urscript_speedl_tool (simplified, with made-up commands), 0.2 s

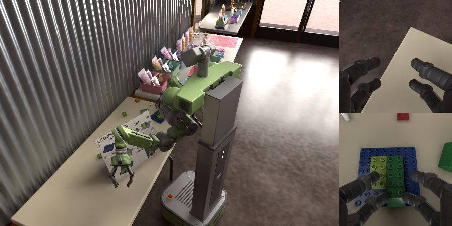R -62 1225 1667, -39 80 -46, -76 0 65, 44, tips 18 -30 147, 18 30 147, -18 18 145, -18 -18 145. L -231 1051 790, 6 77 -64, -100 0 -9, 43, tips 18 30 146, 18 -30 147, -18 -30 147, -18 30 147. Base. Camera 1279, 0 60 80, 100 -1 0

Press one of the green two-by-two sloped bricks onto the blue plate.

right: speedl(in_tool([-0.008, -0.001, 0.006, 0.00, 0.00, 0.00]), a=5)
right: rq_move(166)
right: set_thumb([0.000, 0.000, 0.000])
right: set_index([0.000, 0.000, 0.000])
right: set_middle([0.000, 0.000, 0.000])
right: set_ring([0.000, 0.000, 0.000])
left: speedl(in_tool([0.000, 0.000, 0.000, 0.00, 0.00, 0.00]), a=5)
left: rq_move(167)
left: set_thumb([0.000, 0.000, 0.000])
left: set_index([0.000, 0.000, 0.000])
left: set_middle([0.000, 0.000, 0.000])
left: set_ring([0.000, 0.000, 0.000])
set_base([0.000, 0.000, 0.00])
